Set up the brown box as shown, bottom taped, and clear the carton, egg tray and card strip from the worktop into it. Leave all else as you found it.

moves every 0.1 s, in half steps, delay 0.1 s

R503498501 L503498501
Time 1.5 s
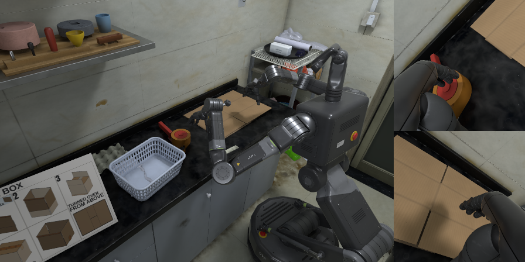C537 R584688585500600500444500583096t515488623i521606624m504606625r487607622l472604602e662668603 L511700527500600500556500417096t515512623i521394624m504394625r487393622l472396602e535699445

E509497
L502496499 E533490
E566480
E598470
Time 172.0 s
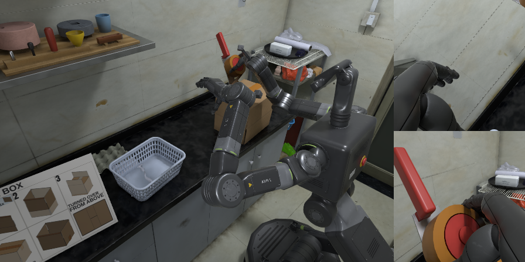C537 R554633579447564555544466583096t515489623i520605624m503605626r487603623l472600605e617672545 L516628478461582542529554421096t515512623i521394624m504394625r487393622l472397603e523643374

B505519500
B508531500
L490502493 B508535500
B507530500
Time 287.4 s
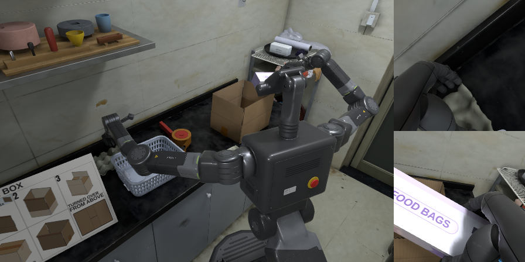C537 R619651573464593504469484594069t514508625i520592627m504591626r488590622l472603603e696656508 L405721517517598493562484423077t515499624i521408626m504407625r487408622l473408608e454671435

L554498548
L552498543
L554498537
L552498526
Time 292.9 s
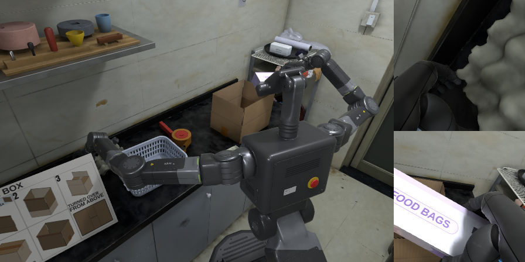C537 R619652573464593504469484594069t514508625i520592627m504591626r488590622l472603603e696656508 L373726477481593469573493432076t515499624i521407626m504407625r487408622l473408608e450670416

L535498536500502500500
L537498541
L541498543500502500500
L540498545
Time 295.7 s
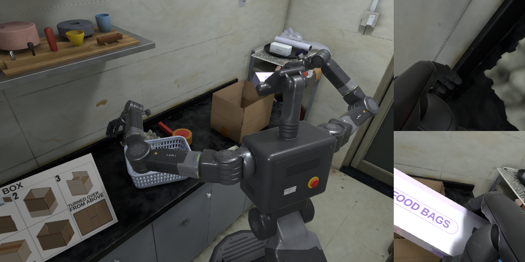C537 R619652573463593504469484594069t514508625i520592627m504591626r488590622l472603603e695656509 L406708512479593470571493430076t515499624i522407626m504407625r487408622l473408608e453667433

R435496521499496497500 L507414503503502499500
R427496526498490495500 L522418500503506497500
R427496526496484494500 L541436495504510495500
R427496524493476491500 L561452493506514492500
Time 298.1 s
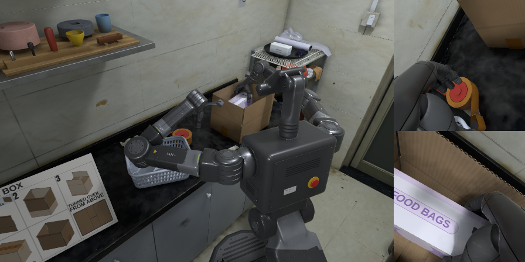C537 R572696590506597475429522567069t514508625i520592627m504591626r488590622l472603603e642664535 L511681509500600503502503400076t515499624i522407626m504407625r487408622l473408608e454662438

R495554496502500494500 L577504497502514501500
R499528497 L544500499
hold
hold
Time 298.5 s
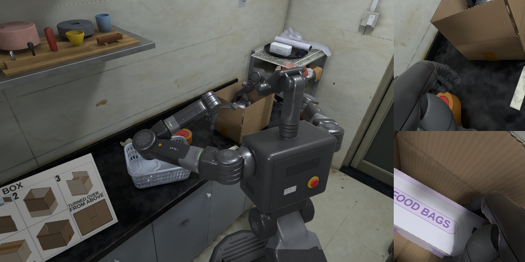C537 R572706590509596475430524567069t514508625i520592627m504591626r488590622l472603603e641667535 L524682509500600504495504400076t515499624i522407626m504407625r487408622l473408608e458662446

hold
hold
L501498498
Re504482502
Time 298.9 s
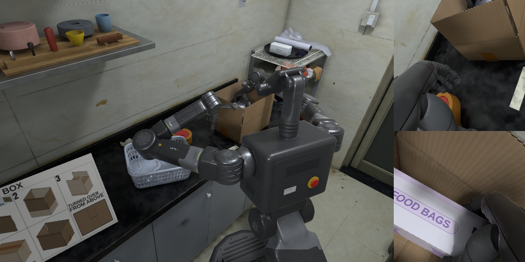C537 R572705590509597476429524567069t514508625i520592627m504591626r488590622l472603603e641667535 L523682509500600504495504400076t515499624i522407626m504407625r487408622l473408608e457662446

Re507464503
Re507458503
Re506458502
Re504458502
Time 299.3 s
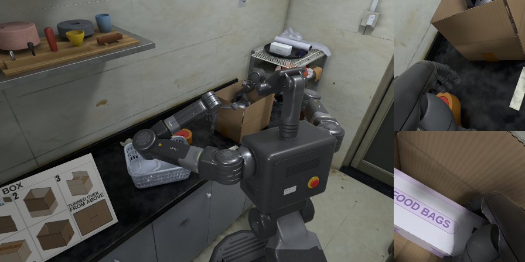C537 R572705590510597476429524567069t514508625i520592627m504591626r488590622l472603603e643661535 L523682509500600504495504400076t515499624i522407626m504407625r487408622l473408608e457662446

Re500458500
Re499458497
Re494460498
Re493462497
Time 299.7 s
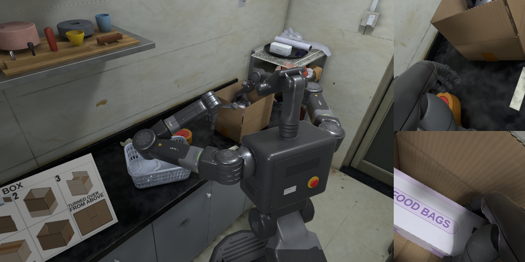C537 R572705590509597476429524567069t514508625i520592627m504591626r488590622l472603603e644650535 L524682509500600504495504400076t515499624i522407626m504407625r487408622l473408608e457662446

Re491462496
Re489462495
Re484462496
Re480462496
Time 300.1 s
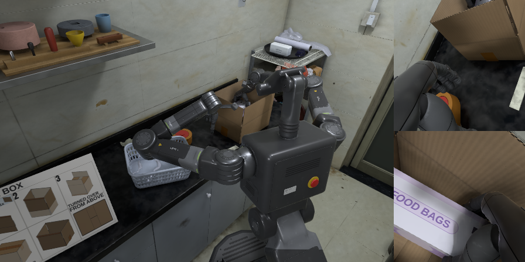C537 R572706590509597476429524567069t514508625i520592627m504590626r488590622l472603603e642641534 L523682509500600504495504400076t515499624i522407626m504407625r487408622l473408608e457662446

Re485470494
hold
hold
hold
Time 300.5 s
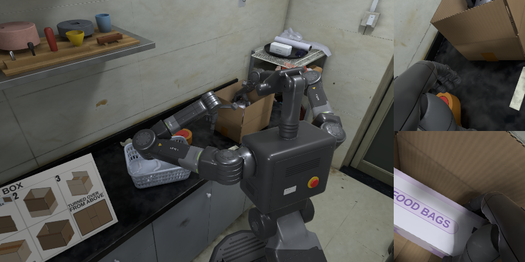C537 R572705590509597476429524567069t514508625i520592627m504590626r488590622l472603603e640637533 L523682509500600504495504400076t515499624i522407626m504407625r487408622l473408608e457662446

R501520498
R501540498
R501546498
R501538498e492516503
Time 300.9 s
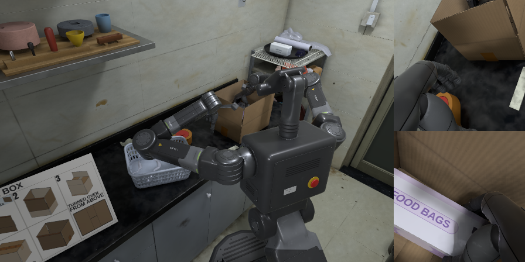C537 R572712590509596475429524567069t514508625i520592627m504590626r488590622l472603603e640641534 L523682509500600504495504400076t515499624i522407626m504407625r487408622l473408608e457663446

R502530496
R501524498
R503524499
R503522499
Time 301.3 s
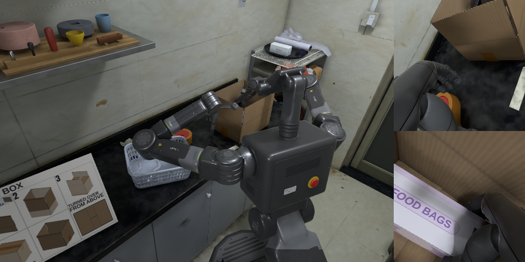C537 R572719590509597475429524567069t514508625i520592627m504590626r488590622l472603603e639644535 L524682509500600504495504400076t515499624i522407626m504407625r487408622l473408608e457662446

R501512498
hold
hold
R501498498
Rt500521498i500496500m500487498
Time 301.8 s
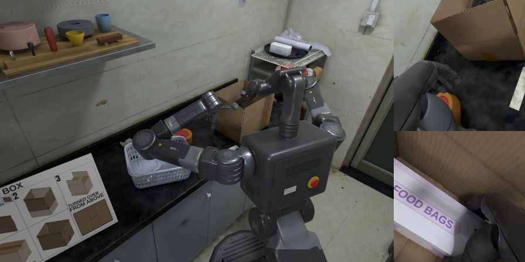C537 R572720590509597475429524567069t514508625i520592627m504591626r488590622l472603603e639645535 L523682509500600504495504400076t515499624i522407626m504407625r487408622l473408608e457662446

R501500498t500507500i500499500m500495500r500499500
R501502498t500499500i500501500m500501500r500501500
Rt500499500m500501500r500502500
R501494498t500499500i500502500m500502500r500502500
R502470496t500499500i500502500m500502500r500503500
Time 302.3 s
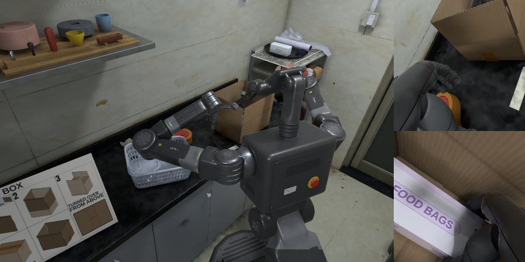C537 R572721590509597475429524567074t514505625i520594627m504593626r487592622l472603603e639645535 L523682509500600504495504400076t515499624i522407626m504407625r487408622l473408608e457662446

R504444495t500493500i500505499m500506500r500506500
R505426493t500486499i500508498m500508500r500509500l500501500
R504422491t501489500i500508498e509458489
R504414491e502454490
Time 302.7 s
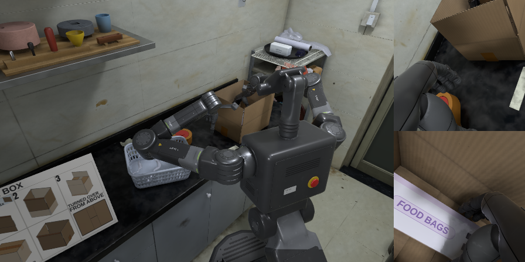C537 R572707589509597476429523567095t514492624i521603625m504601626r487601622l472603603e642637533 L524682509500600504495504400076t515499624i522407626m504407625r487408622l473408608e457662446

R503408488t501500500i500502499e503454488
R501398487t500501500l500502499
R500392485i501500500
R500390485i501501500
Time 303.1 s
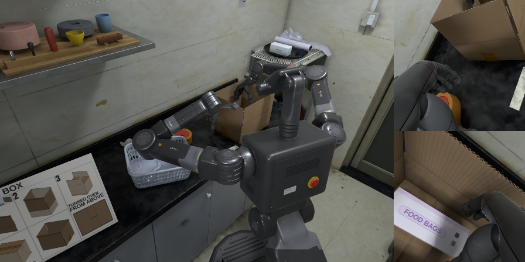C537 R573686587509597476429523567094t515493624i521601626m504601626r487602622l472604603e643627530 L523682509500600504495504400076t515499624i522407626m504407625r487408622l473408608e457662446

R499394487500502500500i501500500e489458485
R496404488497504501500i500499500l500499501e485464485
R495416487495508502500l500498501e485470485
R487440488491516505500l500497502
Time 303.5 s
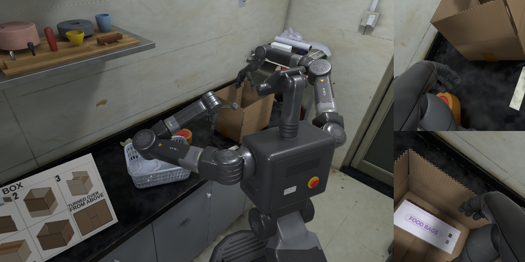C537 R572667585508596475431524568094t515492624i521601626m504601626r487602622l472603603e642621527 L523682509500600504495504400076t515499624i522407626m504407625r487408622l473408608e457663446

R482460491490524509500
R480476490487528512500
R479482489487530512500
R478486491487532512500
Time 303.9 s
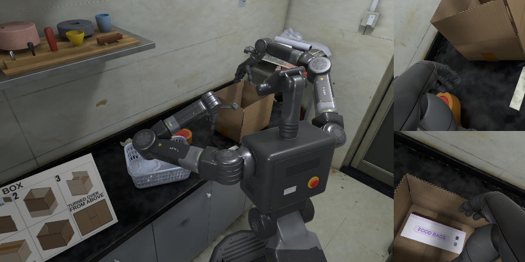C537 R567659582494593465445526579094t515492624i521601626m504601626r487602622l472601604e640617526 L523682509500600504495504400076t515499624i522407626m504407625r487408622l473408608e457663446

R478486491487532512500
R479486489487532512500
R479488489487532512500
R479488489487532512500
